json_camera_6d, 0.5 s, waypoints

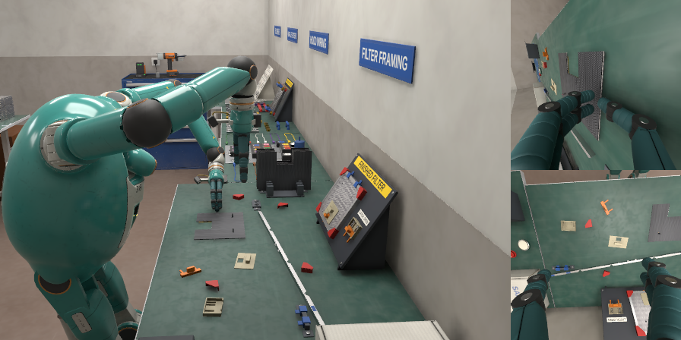R -32 -8 1195, 0 95 30, -6 -30 95, 126, tips 0 -75 146, 12 74 147, -12 74 147. L -139 132 1740, 7 82 -56, -2 57 82, 4, tips 0 11 145, 12 -10 146, -12 -10 146. Base. Camera 676, 0 -95 -30
{"right": {"position": [-0.032, -0.008, 1.195], "rotation": [-0.998, 0.021, -0.061, -0.064, -0.300, 0.952], "gripper": 0.126, "thumb": [0.000, -0.075, 0.146], "index": [0.012, 0.074, 0.147], "middle": [-0.012, 0.074, 0.147]}, "left": {"position": [-0.139, 0.132, 1.740], "rotation": [-0.998, 0.043, -0.053, -0.019, 0.567, 0.824], "gripper": 0.004, "thumb": [0.000, 0.011, 0.145], "index": [0.012, -0.010, 0.146], "middle": [-0.012, -0.010, 0.146]}, "base": [0.000, 0.000, 0.000]}

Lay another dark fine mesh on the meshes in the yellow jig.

{"right": {"position": [-0.032, -0.008, 1.195], "rotation": [-0.998, 0.021, -0.061, -0.064, -0.300, 0.952], "gripper": 0.126, "thumb": [0.000, -0.075, 0.146], "index": [0.012, 0.074, 0.147], "middle": [-0.012, 0.074, 0.147]}, "left": {"position": [-0.137, 0.111, 1.745], "rotation": [-0.997, 0.040, -0.068, -0.032, 0.582, 0.813], "gripper": 0.006, "thumb": [0.000, 0.012, 0.145], "index": [0.012, -0.011, 0.147], "middle": [-0.012, -0.011, 0.146]}, "base": [0.000, 0.000, 0.000]}
